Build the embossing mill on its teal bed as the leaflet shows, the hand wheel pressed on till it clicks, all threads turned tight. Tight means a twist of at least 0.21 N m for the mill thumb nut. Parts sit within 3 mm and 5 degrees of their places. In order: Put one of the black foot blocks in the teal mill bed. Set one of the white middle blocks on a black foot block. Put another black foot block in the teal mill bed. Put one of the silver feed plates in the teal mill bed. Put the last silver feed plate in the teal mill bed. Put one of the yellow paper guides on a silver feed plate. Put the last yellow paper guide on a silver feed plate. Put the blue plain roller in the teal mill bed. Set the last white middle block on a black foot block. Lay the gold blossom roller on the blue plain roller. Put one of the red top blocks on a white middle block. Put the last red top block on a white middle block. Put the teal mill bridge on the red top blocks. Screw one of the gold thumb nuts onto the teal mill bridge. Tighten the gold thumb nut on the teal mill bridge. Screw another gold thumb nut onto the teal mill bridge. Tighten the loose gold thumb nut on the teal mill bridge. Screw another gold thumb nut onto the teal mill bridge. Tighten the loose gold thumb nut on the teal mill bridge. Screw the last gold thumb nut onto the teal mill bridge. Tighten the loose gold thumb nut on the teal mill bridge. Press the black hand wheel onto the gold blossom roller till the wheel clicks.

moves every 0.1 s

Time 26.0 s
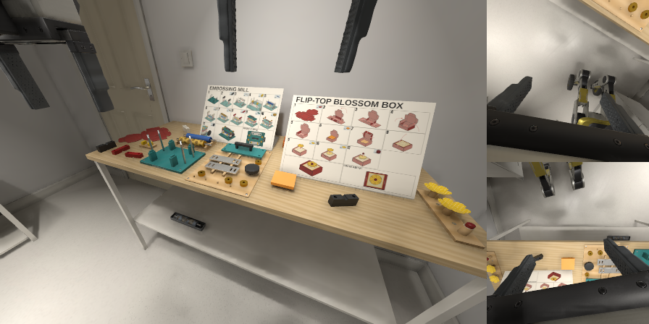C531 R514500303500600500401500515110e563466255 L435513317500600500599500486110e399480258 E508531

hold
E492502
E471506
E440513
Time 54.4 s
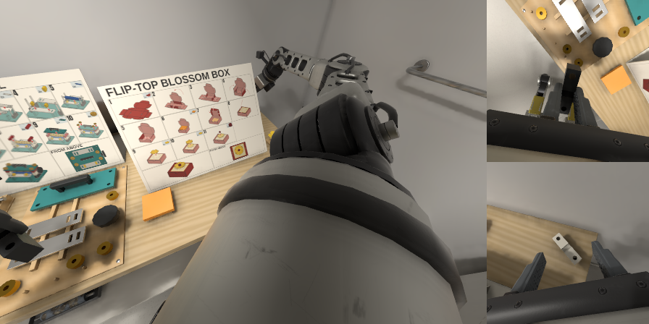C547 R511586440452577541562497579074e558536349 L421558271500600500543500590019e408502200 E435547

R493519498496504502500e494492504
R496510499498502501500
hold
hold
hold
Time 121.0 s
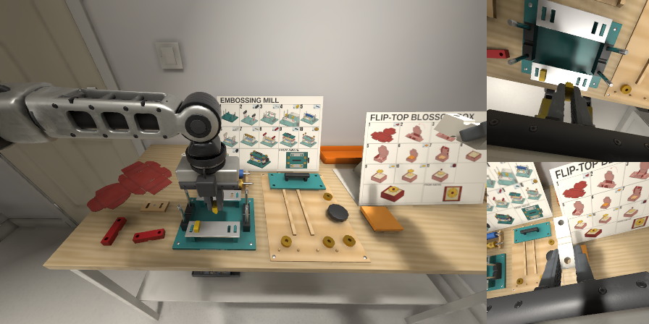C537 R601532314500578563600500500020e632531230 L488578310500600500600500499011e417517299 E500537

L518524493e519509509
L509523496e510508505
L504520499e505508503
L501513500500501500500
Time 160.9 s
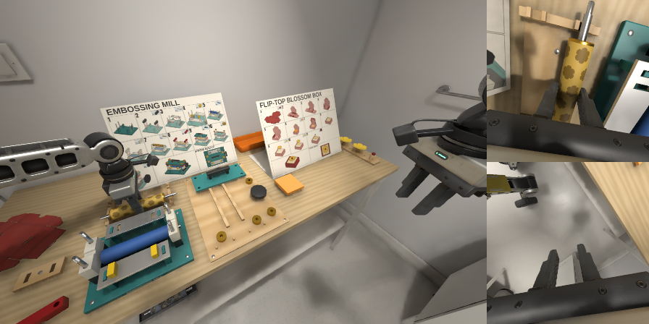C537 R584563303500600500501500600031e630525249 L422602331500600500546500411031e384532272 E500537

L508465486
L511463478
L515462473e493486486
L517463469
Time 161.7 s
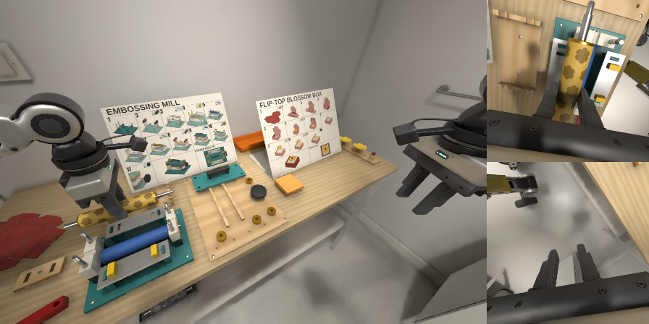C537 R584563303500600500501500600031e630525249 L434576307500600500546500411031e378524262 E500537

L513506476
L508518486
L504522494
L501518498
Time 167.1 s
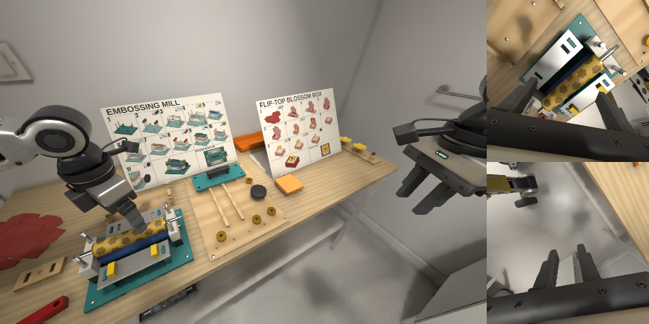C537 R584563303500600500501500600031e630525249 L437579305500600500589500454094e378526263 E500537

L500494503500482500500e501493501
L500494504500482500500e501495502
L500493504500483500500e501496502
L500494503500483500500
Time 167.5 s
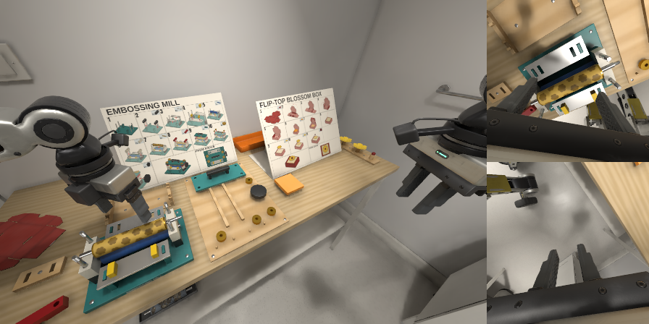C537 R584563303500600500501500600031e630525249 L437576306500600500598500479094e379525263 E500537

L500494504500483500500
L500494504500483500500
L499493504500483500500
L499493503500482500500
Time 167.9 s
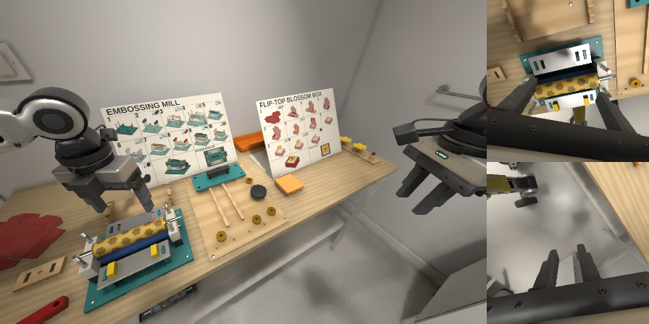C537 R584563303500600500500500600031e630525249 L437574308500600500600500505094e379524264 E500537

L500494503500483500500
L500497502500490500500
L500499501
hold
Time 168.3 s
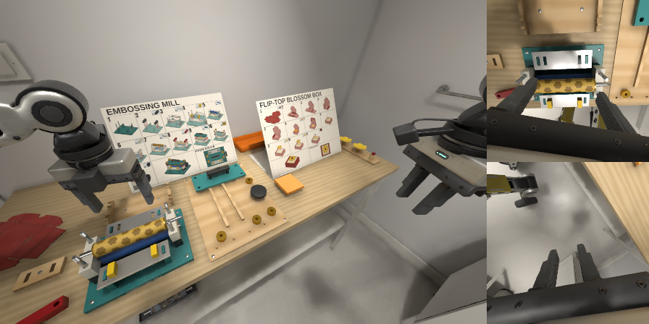C537 R584563303500600500501500600031e630525249 L437572309500600500598500521094e380523265 E500537

hold
B500500504
B500500514
B500500529
R499500501 B500500544
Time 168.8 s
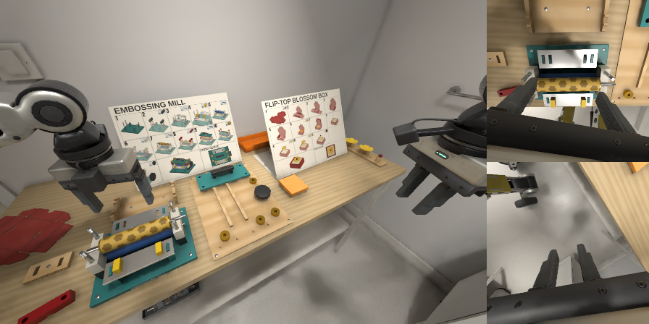C537 R584563303500600500501500600031e630525249 L437572309499600500598501520094e380523265 E500537

L499500499 B500500556
B500500564
R499500500 B500500570
B500500572
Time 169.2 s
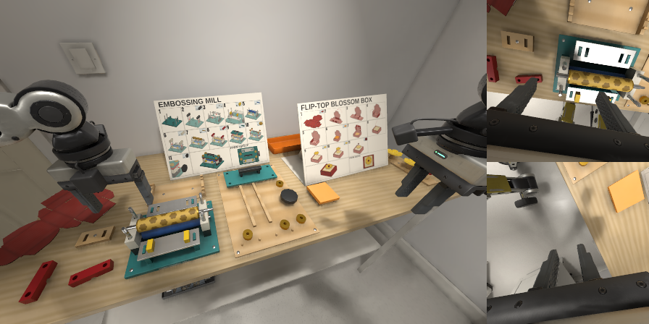C537 R584563303500600500501500600031e630525250 L437572309499600500598501520094e380523265 E500537

B500500571
B500500566
B500500557
B500500545
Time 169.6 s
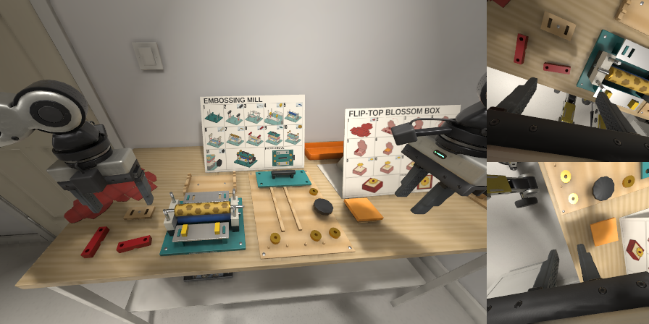C537 R584563303500600500501500600031e630525250 L437572309500600500598500520094e380523265 E500537

R501500500 B500500531
R501500499 B500500516
R501500499 L501500501
hold
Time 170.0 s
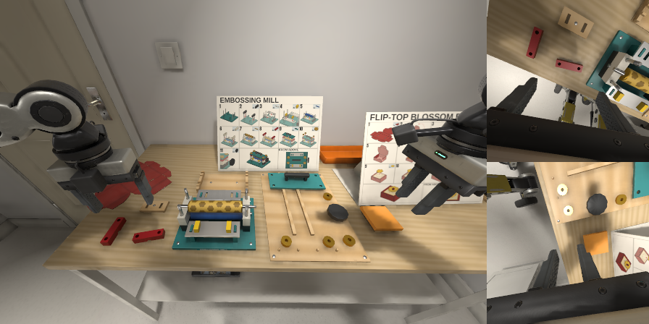C537 R584563303500600500501500600031e630525249 L437572309500600500598500520094e380523265 E500537

hold
hold
L500502500
L500513500
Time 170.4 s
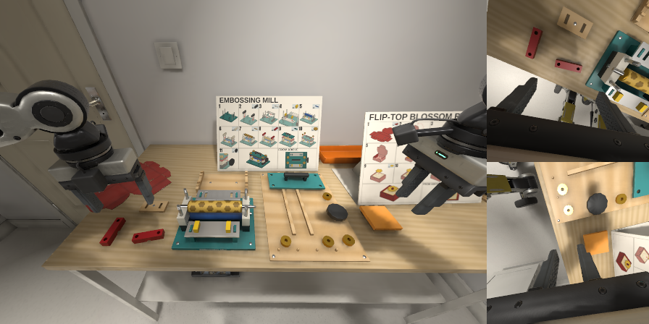C537 R584563303500600500500500600031e630525249 L437572309500600500598500520094e380523265 E500537

L500526501
L500536501
L500539501
L500537501
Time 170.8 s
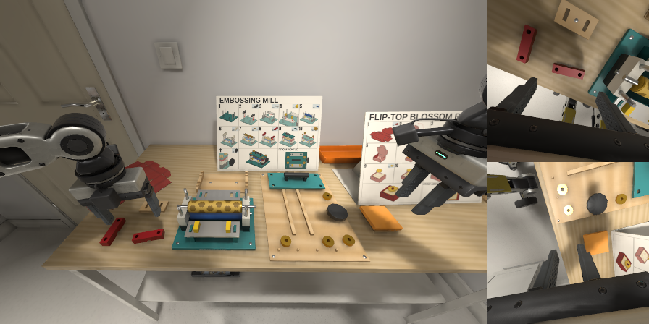C537 R584563303500600500501500600031e630525249 L437586309499600500598501520094e380528266 E500537

L500533501
L500528500
L500522500
L500512500501501499500
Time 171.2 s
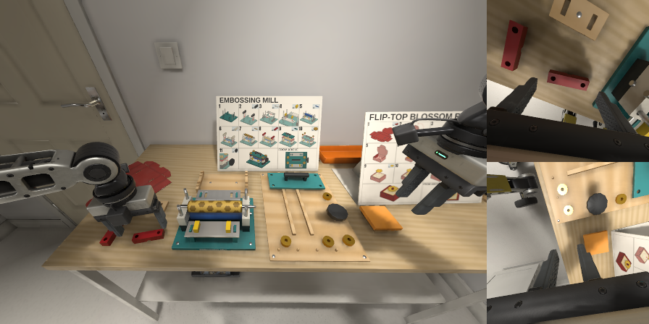C537 R584563303500600500501500600031e630525249 L437598309499600500598501520094e380532267 E500537

hold
L500500500500500500500
hold
hold
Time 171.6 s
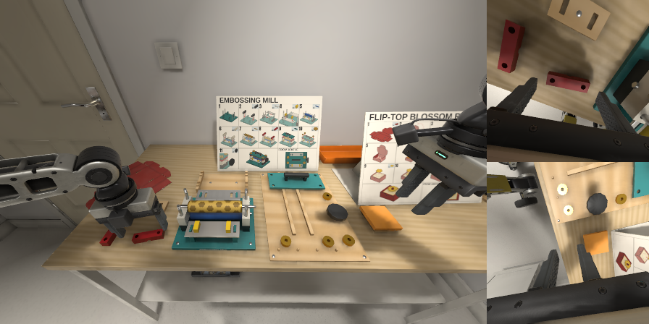C537 R584563303500600500501500600031e630525249 L437599310500600500598500520094e380532266 E500537

L500506501
L500512501
L500515501e502501504
L500515501
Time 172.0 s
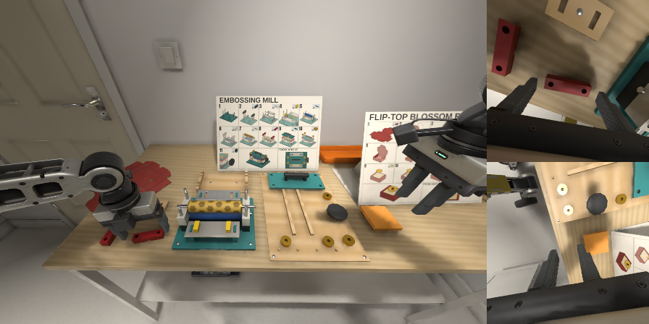C537 R584563303500600500501500600031e630525249 L437604310500600500598500520094e381533267 E500537

L500513500
L500511499
L500506500500501500500
hold
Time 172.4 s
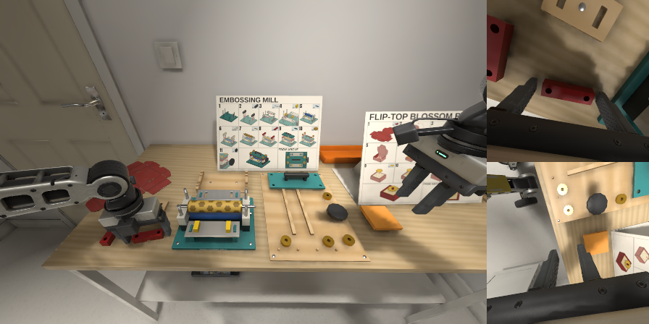C537 R584563303500600500501500600031e630525249 L437608310500600500598500519094e381534268 E500537

L500500500
hold
L500500500500500500460
L500500500500500500460
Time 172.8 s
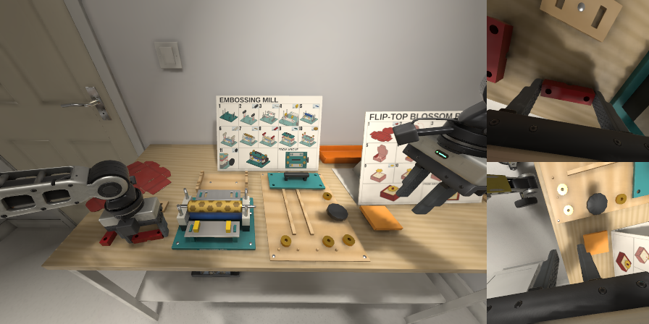C537 R584563303500600500501500600031e630525249 L437608310500600500598500519075e381534268 E500537

L500500500500500500460
L500500500500500500490
L500500500500500500490
L500500500500500500490
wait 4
L500487500
L500472500500499500500
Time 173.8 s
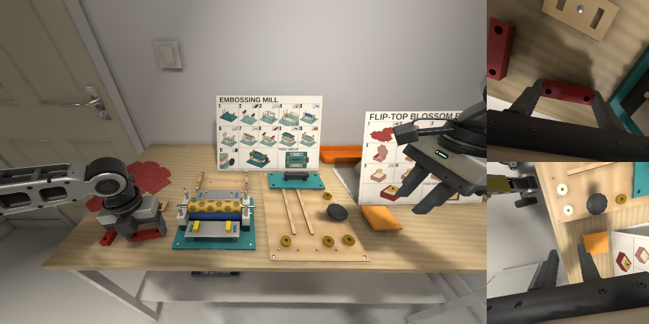C537 R584563303500600500501500600031e630525249 L437604310500600500598500519075e381533268 E500537

L503463502500495500500
L506463503500490500500
L509469504500486500500
L511476505500483500500
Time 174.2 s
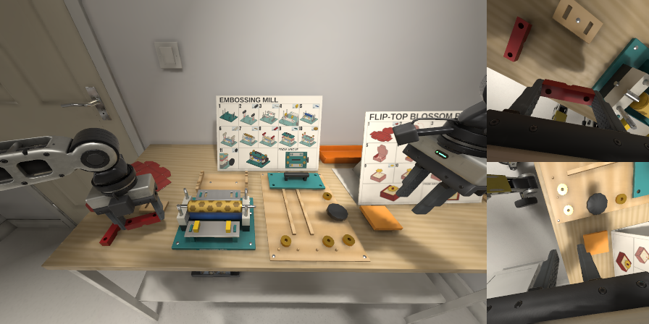C537 R584563303500600500501500600031e630525249 L440590311500600500594500535075e381529268 E500537

L511481506499482500500
L511484507500482500500e508490512
L512487506500482500500
L512488506500482500500
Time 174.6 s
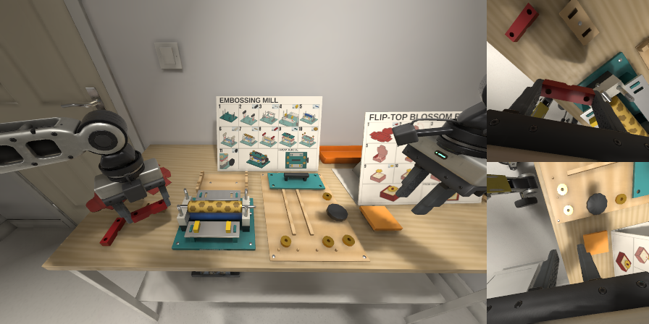C537 R584563303500600500501500600031e630525249 L445584314500600500581500559075e384526273 E500537

L511489506500482499500
L511489506500482499500
L511490506500482500500
L512491506500483500500
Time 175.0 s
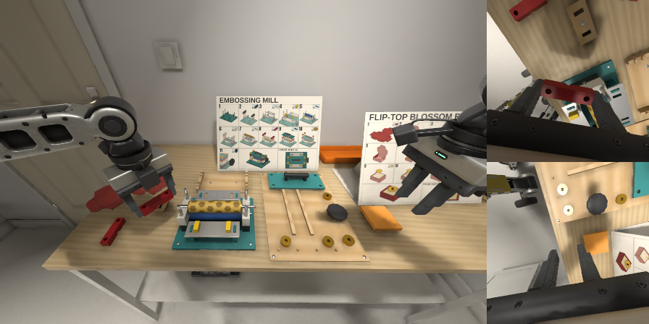C537 R584563303500600500501500600031e630525249 L449579316500600500562500579075e388524278 E500537

L512492506500482500500
L511492506500482500500
L511493506500482500500
L512493506500482500500e508492508
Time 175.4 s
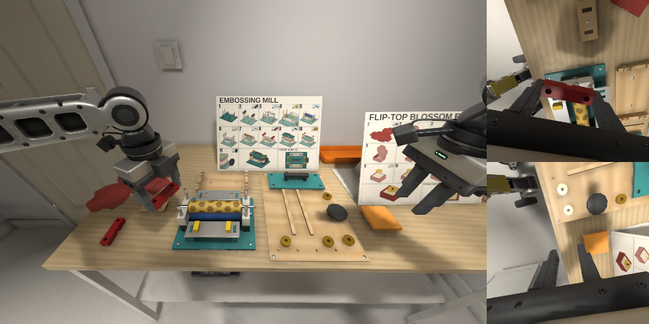C537 R584563303500600500501500600031e630525249 L454576319500600500538500592075e392522282 E500537

L512494506500482500500
L512495506500482500500
L511495506500482500500
L511497505501483499500
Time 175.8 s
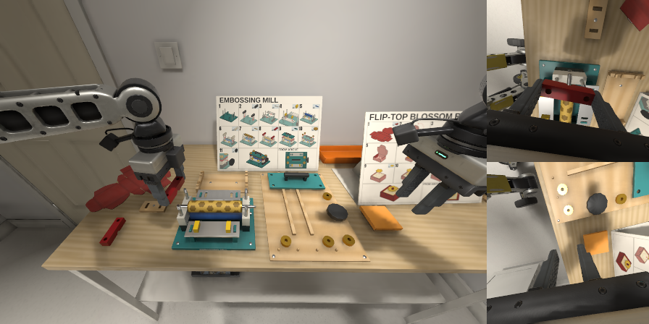C537 R584563303500600500501500600031e630525249 L460573321500600500512500599075e396519286 E500537

L509503504501487499500
L505509503500491500500
L502509501
L501505500500499500500
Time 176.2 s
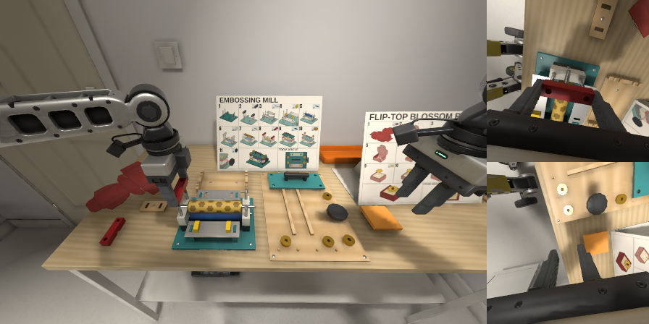C537 R584563303500600500501500600031e630525249 L462576322500600500501500600075e398520288 E500537

L500502500
hold
L500501500
hold
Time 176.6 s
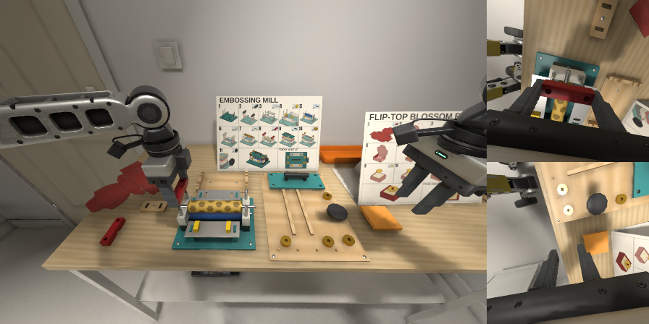C537 R584563303500600500501500600031e630525249 L462577322500600500501500600075e398521288 E500537

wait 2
L500501500
L500503500500500501500
L500505500
L500505500
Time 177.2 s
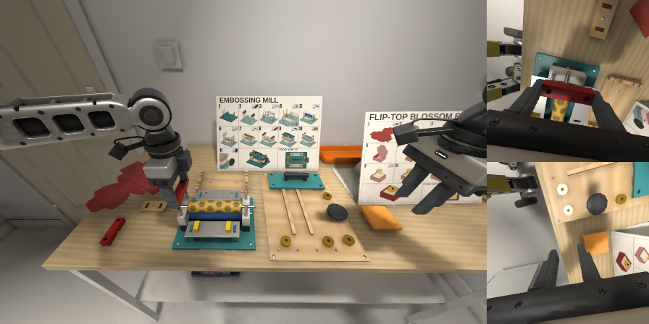C537 R584563303500600500501500600031e630525249 L462578322499600500501500600075e398521288 E500537

L500505499
L500505499
L500504500
L500504501
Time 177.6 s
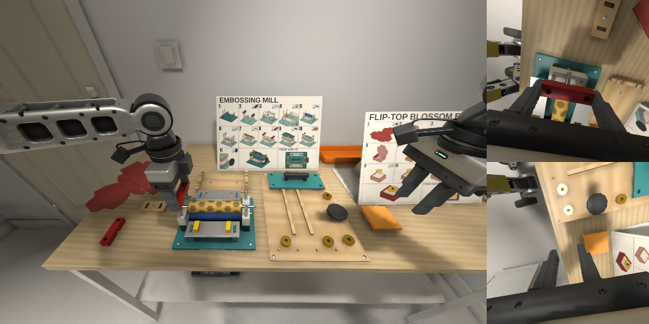C537 R584563303500600500501500600031e630525249 L462580322499600500501500600075e398522288 E500537

L500503500
L500502500
hold
hold
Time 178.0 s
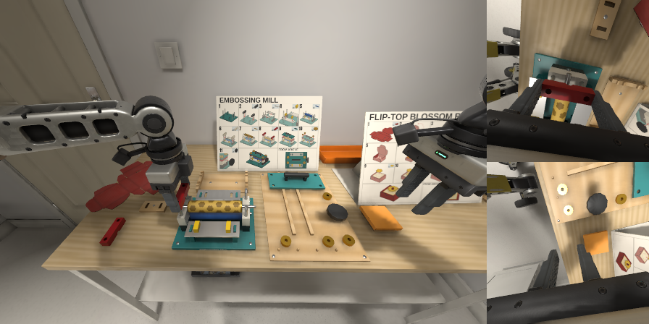C537 R584563303500600500501500600031e630525249 L462581322499600500501500600075e398522289 E500537

hold
L500507500
L500513500
L500516500
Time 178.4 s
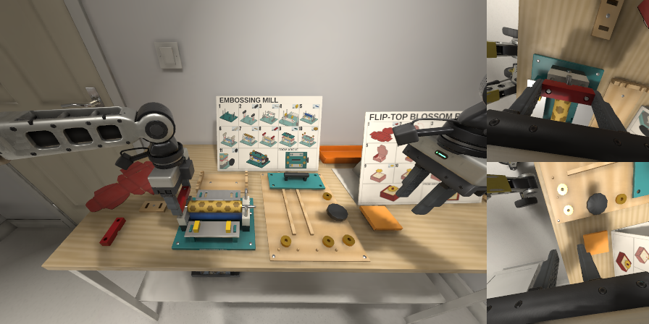C537 R584563303500600500501500600031e630525249 L462585322499600500501500600075e398524289 E500537

L500515500
L500513499
L500509500e500499500
Le500498500
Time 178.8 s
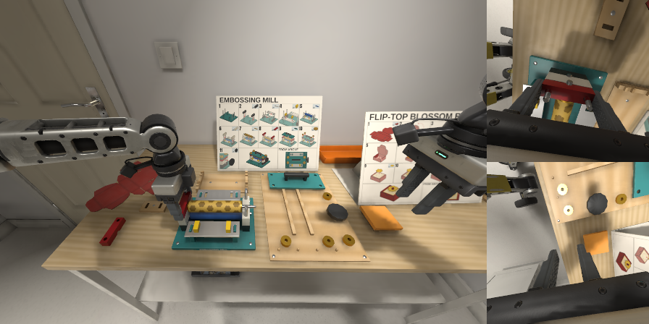C537 R584563303500600500501500600031e630525249 L462589322499600500501500600075e398525289 E500537

L500501500
hold
hold
L500501500500500500519
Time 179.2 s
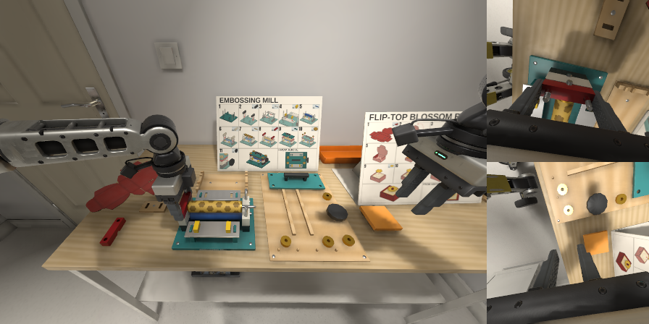C537 R584563303500600500500500600031e630525249 L462590322499600500501500600077e398526289 E500537

hold
hold
hold
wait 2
L497487500
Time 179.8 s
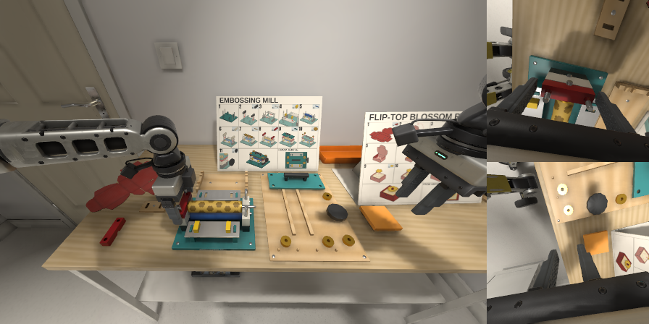C537 R584563303500600500501500600031e630525249 L462590322499600500501500600094e398526289 E500537

L492478499
L477484496
L462498493
L452507491
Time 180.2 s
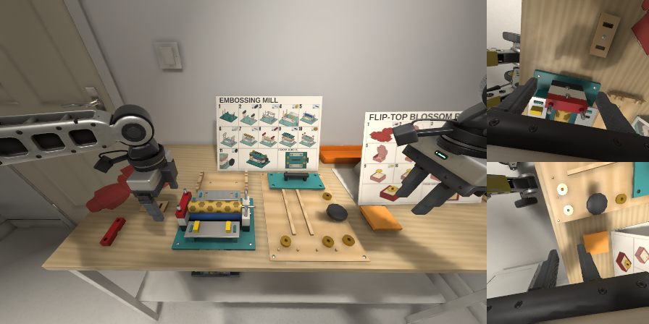C537 R584563303500600500501500600031e630525249 L450585320500600500501500600094e391524282 E500537

L450512491
L450514491
L451515491500499500500e478505462
L454515492
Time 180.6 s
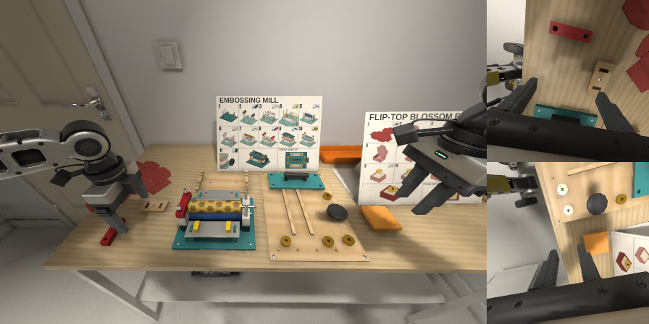C537 R584563303500600500501500600031e630525249 L428591317500600501500499600094e380528266 E500537

L458515493
L463515493
L469514494
L476512496
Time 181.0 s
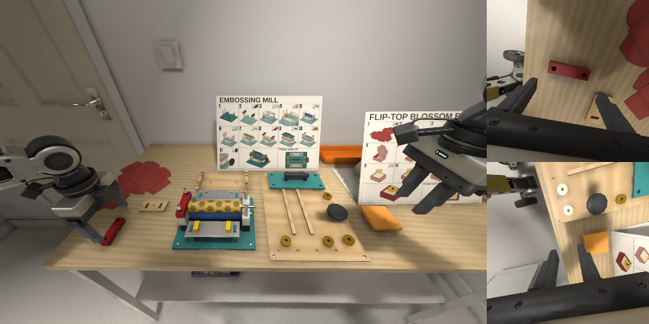C537 R584563303500600500501500600031e630525249 L413597314500600500500500600094e375530254 E500537

L482511497
L491507498
L497503499
hold
hold
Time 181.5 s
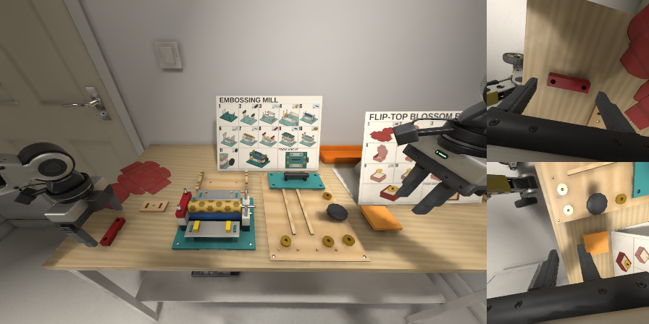C537 R584563303500600500501500600031e630525249 L410599313500600500500500600094e374531251 E500537

L500506501
L500512502
L500516501
L500516501
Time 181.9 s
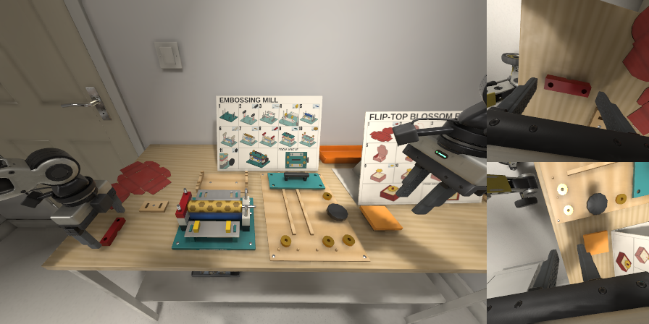C537 R584563303500600500501500600031e630525249 L410604314500600500500500600094e375532252 E500537

L500514500
L500510500
L500506500
hold
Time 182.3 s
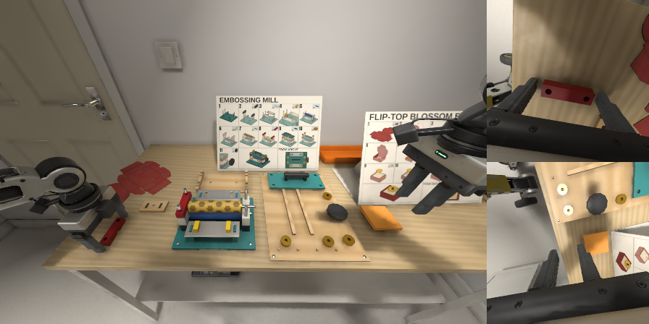C537 R584563303500600500501500600031e630525249 L410608314500600500500500600094e375533254 E500537

hold
hold
L500499500500500500460
L500499500500500500460
L500500500500500500460
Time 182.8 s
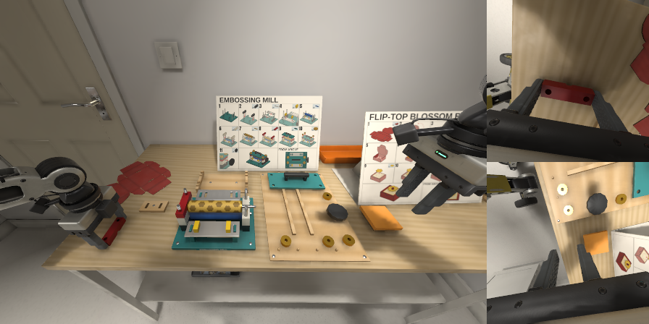C537 R584563303500600500501500600031e630525249 L410608314500600500500500600075e375533254 E500537

L500500500500500500490
L500500500500500500490
L500500500500500500490
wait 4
L501487500
L504474500
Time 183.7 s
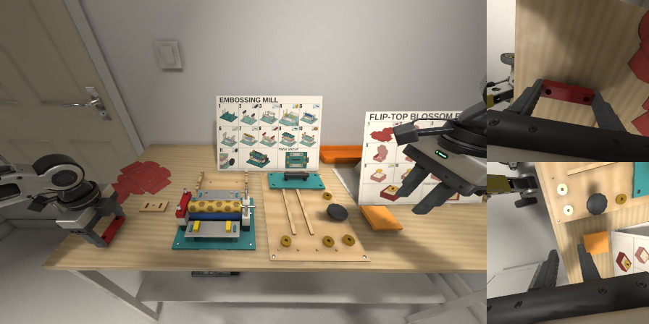C537 R584563303500600500501500600031e630525249 L410604314500600500500500600075e375533253 E500537

L513466501
L523466502
L533467504e507489519
L540470504e510487526
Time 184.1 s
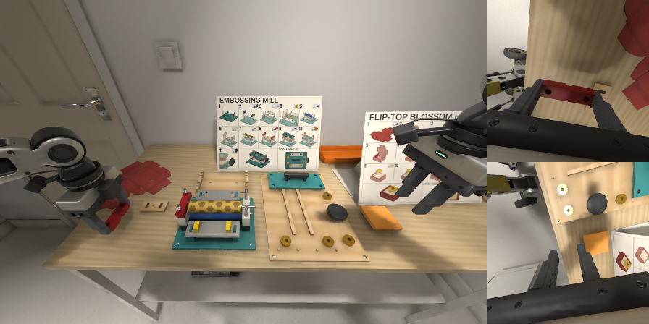C537 R584563303500600500501500600031e630525249 L421590315500600500500500600075e376530257 E500537

L544475504e513487530
L545478504
L547480505
L548483505
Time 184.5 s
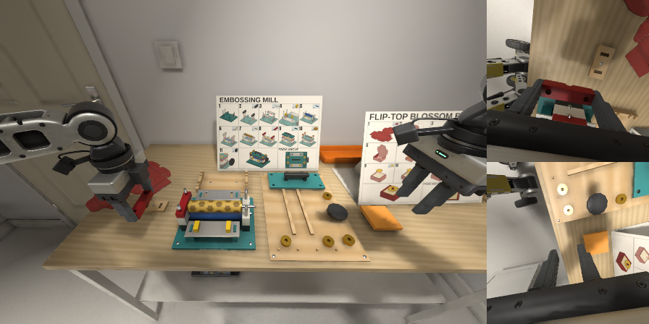C537 R584563303500600500501500600031e630525249 L441581317499600500500500600075e383524271 E500537

L549485504
L549486504
L549487505500500499500
L549488505e536488531
